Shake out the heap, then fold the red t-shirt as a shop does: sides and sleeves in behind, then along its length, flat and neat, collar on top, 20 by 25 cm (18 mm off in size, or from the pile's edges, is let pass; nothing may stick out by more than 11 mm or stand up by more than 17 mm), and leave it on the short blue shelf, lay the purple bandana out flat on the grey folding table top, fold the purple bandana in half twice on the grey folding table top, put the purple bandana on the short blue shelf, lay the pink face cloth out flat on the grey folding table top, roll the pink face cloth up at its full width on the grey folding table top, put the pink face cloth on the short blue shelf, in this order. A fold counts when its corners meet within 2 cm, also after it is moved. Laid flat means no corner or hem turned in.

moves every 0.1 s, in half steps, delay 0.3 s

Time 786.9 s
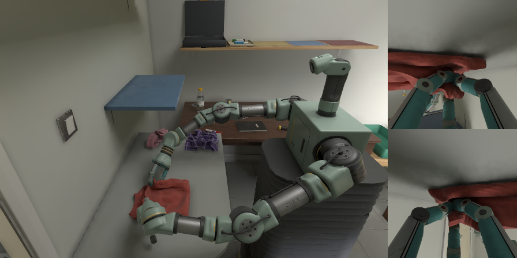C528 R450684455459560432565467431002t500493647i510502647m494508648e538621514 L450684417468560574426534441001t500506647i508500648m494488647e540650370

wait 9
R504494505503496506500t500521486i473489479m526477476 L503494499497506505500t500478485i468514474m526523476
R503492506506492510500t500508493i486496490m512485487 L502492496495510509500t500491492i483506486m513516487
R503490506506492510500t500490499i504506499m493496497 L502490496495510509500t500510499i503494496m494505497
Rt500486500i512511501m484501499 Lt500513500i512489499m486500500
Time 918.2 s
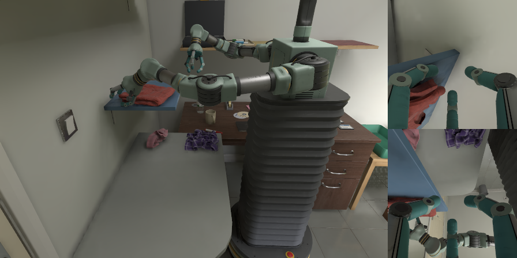C528 R502581578489579439578469446044t500470647i526515647m474515646e569565635 L415592499424559529442459430048t500531647i530483647m473484646e517566441

hold
L511492492499502497500t500504500i503498500m496498500
L518488487499504493500t500513500i510494500m489493500
L530480478499506486500t500520500i517490500m482490500
L539476474499508481500t500524500i522488500m478487500
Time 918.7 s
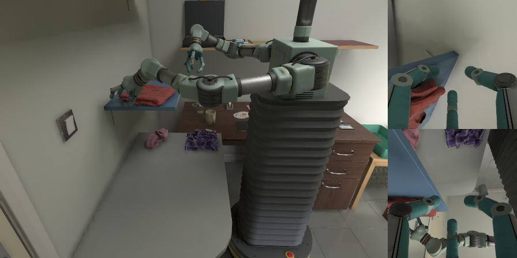C528 R502581578489579439578469446044t500470647i526515647m474515646e569565635 L415591498424559529442459430047t500531647i528484647m473484646e517566439

L546470470498510478500t500523500i524487500m476487500
L549470472496510477500t500521500i521488499m479488499
L548466474496510477500
L548468478497512476500t500510499
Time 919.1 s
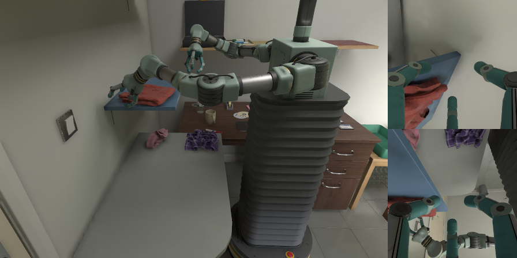C528 R502581578489579439578469446044t500470647i526515647m474515646e569565635 L419589495429564530437463432085t500552647i543475647m457475647e518563436

L548464483497512476500m498498500
L548464487497512476500t500503500
L549462490496512473500t500499500
L548462492497512471500t500499500
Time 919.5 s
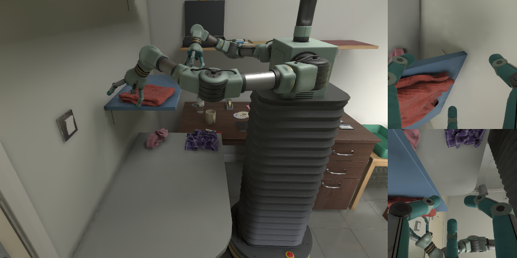C528 R502581577489579439578470446044t500470647i526515647m474515646e569565635 L426586492438572532430469436129t500572647i563464647m437464646e518557430

L548462496496514470500
L547462501496514470500
L545460504496514470500
L545460504497514471500
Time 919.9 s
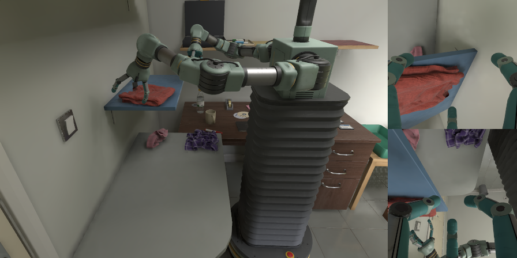C528 R502581578489579439578469446044t500470647i526515647m474515646e569565635 L435580490454582535421480442133t500574646i564463647m436462647e518550430

L545458506497514471500
L544460508497512471500
L538464509497510476500
L530472507498508483500
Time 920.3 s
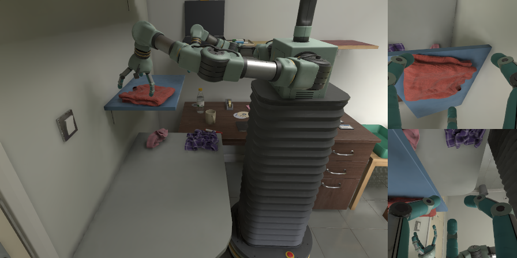C528 R502581578489579439578469446044t500470647i526515647m474515646e569565635 L442574490472589536414493449133t500574646i564463647m436462647e518541435

L521482503499506490500
hold
hold
hold
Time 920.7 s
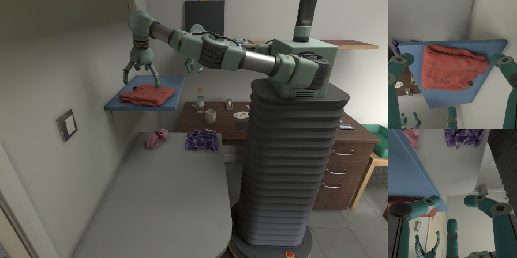C528 R502581578489579439578469446044t500470647i526515647m474515646e569565635 L448568492487592536411505455133t500575646i564463647m436462647e519533445

hold
hold
hold
hold
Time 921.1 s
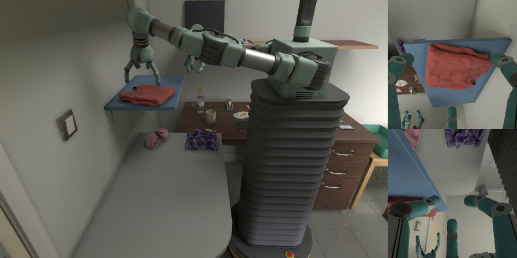C528 R502581578489579439578469446044t500470647i526515647m474515646e569565635 L449567492490593536410507456133t500575646i564463647m436462647e519532447

L510500499
hold
hold
hold
R505498498501502498500t500496500i504502500m496502500 L519500499502496501500t500496500i496502500m504503500
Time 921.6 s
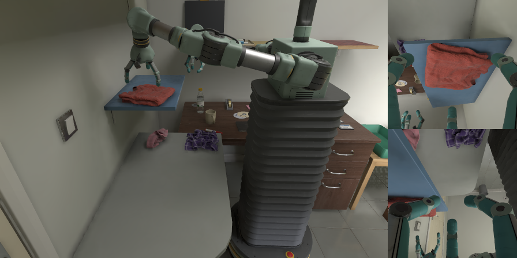C528 R502581578489579439578469446044t500470647i526515647m474515646e569565635 L449567493490593536410507456133t500575646i564463647m436462647e519532447

R507502499501504498500m496503500 L534500500503494499500t500488500i489506500m510507500
R511506501503506499500 L554500502503490499500m510506500
R512508500503510499500 L566500504505488498500t500491500i490506500m510506500
R513510500503512499500 L575502509505486498500t500495500i490506500m511506500
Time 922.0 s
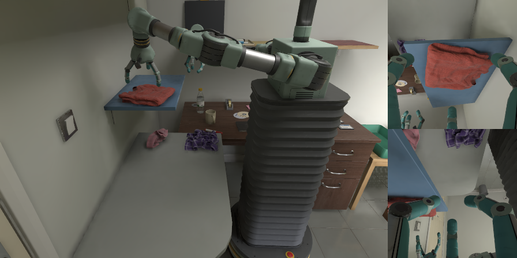C528 R502581578489579439578469446046t500469647i527516647m473515646e569565635 L450567493490593536411507456131t500574646i563464647m437463647e519533445

R513512500503512499500 L577504513505484498500t500496500i489506500m511506500
R514512503503512499500 L578504515505484498500t500495500i489506500m510506500
R513514505504512500500 L576508519505482498500t500492500i490506500m510506500
R513514505504514500500 L574508520507482499500t500491500i490506500m510506500
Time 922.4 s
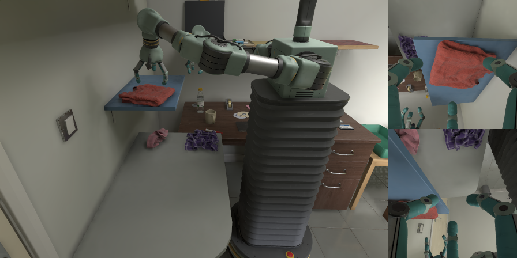C528 R503582578487579441576469442053t500466647i530517647m470517646e571566637 L457567494488592537413508451105t500562646i552470647m448470647e520537431

R512516502504514500500e511514504 L573510521507482499500t500491500i490506500m510506500
R512516502503514499500e510514503 L571510525507482499500t500491500i496503500m504502500
R512514502503512499500e508512502 L569514528508480498500t500488500i496503500m504502500
R511514504503510499500 L564518533506478497500t500488500i497502500m503502500
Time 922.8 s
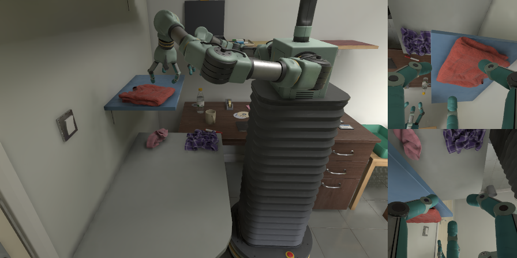C528 R505585579483581444571470436053t500466647i530517647m470518646e574567638 L471569497484591538419510442077t500553646i538478647m462478647e521541422

R511514506503510499500 L561522534506478497500t500498500i494503499m506503499
R509514505503510499500 L560524537505480498500t500491497i485508495m516509495
R509514505503510499500 L557528538507480499500t500497499i497501499m503501499
R510514503503508499500 L553530540507480499500t500490498i492504498m508505498
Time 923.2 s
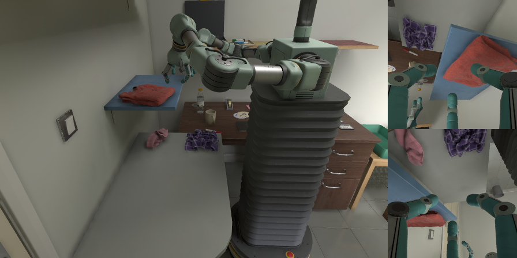C528 R507588580479582446566471430053t500466647i530517647m470518646e577569639 L482571502480589540427513433059t500539647i531482647m468482647e522546419

R510514503503508499500 L550532541508480498500t500501502i508496503m492496503
R507514504503508499500 L548534542508480498500
R507514504503510499500 L544536545507480499500m493496502
R506516506503510499500 L541540545507480499500
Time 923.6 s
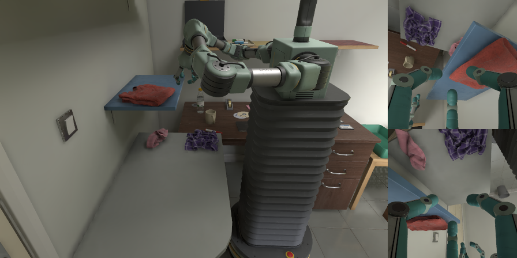C528 R508591581477583449562472427053t500466647i530517647m470518646e580570640 L491576508476588540434516426042t500534645i523486644m477486644e521550421

R506516506503510499500 L536544547505480498500i501499500
R504520505503510499500 L532548545505480498500
R504520505503508499500 L528548545505482498500
R504522505503508499500 L524550543505484498500
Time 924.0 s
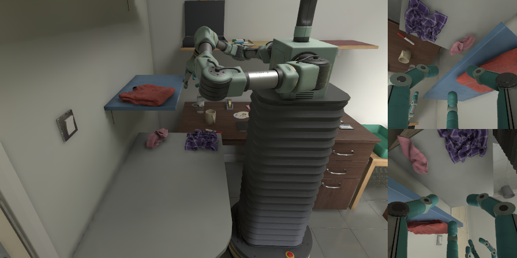C528 R509594583474584451557473423053t500466647i530517647m470518646e582571641 L499583516471587541445520419052t500534647i530483647m471483647e519555426

R504522505503508499500 L521552541504486500500
R504520505503508499500 L519556540504488500500
R503520504502508501500 L516556538504488500500
R503516504500506500500 L511548534504490500500
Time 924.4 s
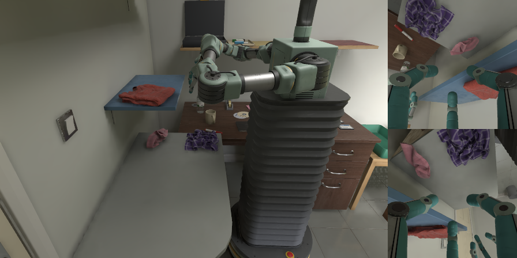C528 R509598584472584454553473419053t500466647i530517647m470518646e584572642 L503591524468586540454523414053t500535647i530483647m470483647e518561434

R504512502500506500500 L507536524503492499500
R502506501 L504520514502494501500
hold
hold
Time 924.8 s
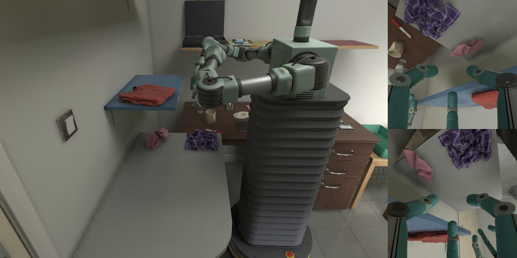C528 R509602585471585456549474417053t500466647i530517647m470518646e586573642 L505600531466585540460525412053t500535647i530483647m470483647e517568441

hold
hold
L504498497
L501498498
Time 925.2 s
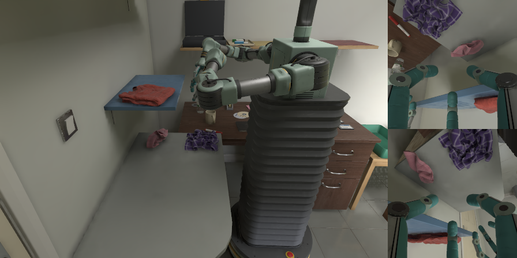C528 R509603586470585456548474416053t500466647i530517647m470518646e587573642 L506604533464585539463526411053t500535647i530483647m470483647e518570443

L499496497
hold
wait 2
L502498496
R504500497 L502502496
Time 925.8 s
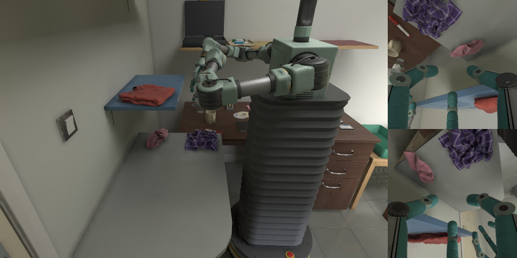C528 R509603586470585456548474416053t500466647i530517647m470518646e587573642 L506604533464585539463526411053t500535647i530483647m470483647e518570443

R504510497e495516497 L502512496e501520503
R504522497e495528497 L504522497e501532503
R502534496e493542496 L504536497e501544503
R502544496e495550497 L503544499e501550503
R502554496e496554498 L501554498e502556501
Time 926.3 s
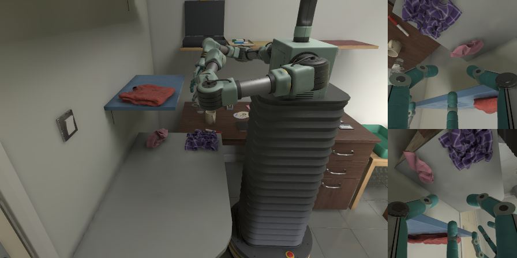C528 R509604586470585456548474416053t500466647i530517647m470518646e587573642 L505605533464585539463526411053t500535647i530483647m470483647e518571442

R504560497e496558498 L501558498e502562501
R504560497e496560498 L502558496e502562501
R503554499e495558497 L504554497e500558500
R503550499e495556497 L504550497e500556500
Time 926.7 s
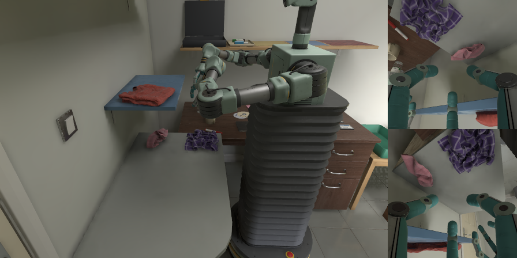C528 R509611586470585456548474416053t500466647i530517647m470518646e587581642 L505612533464585539463526411053t500535647i530483647m470483647e518579443

R502546496e495554497 L503548499e499552502
R502544496e495552497 L501544498e499552502
R502544496e492552498 L501544498e499550502
R504550497e495556497 L502550496e500556500
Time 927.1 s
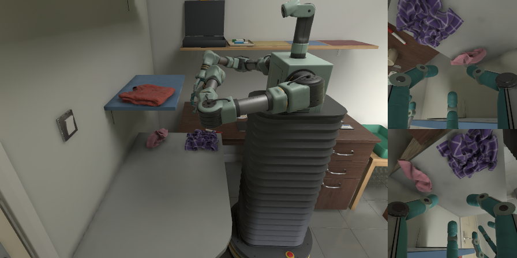C528 R509623586470585456548474416053t500466647i530517647m470518646e587590642 L505623533464585539463526411053t500535647i530483647m470483647e518589442

R504552497e495556497 L504552497e500556500
R503550499e496556498 L504552497e500556500
R501550498e495554497 L503550499e499556502
R501550498e495556497 L501552498e500558500
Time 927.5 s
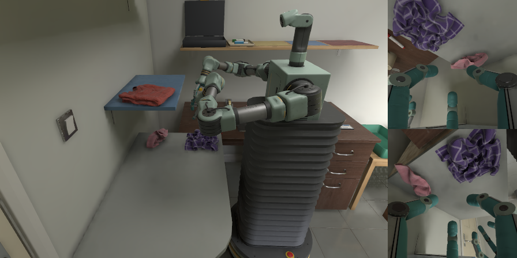C528 R509631586470585456548474416053t500466647i530517647m470518646e587599642 L505632533464585539463526411053t500535647i530483647m470483647e518597443

R502550496e495556497 L501550498e500556500
R504548497e495554497 L502550496e500554500
R504548497e496554498 L502548496e500554500
R503548499e496554498 L504548497e500554500
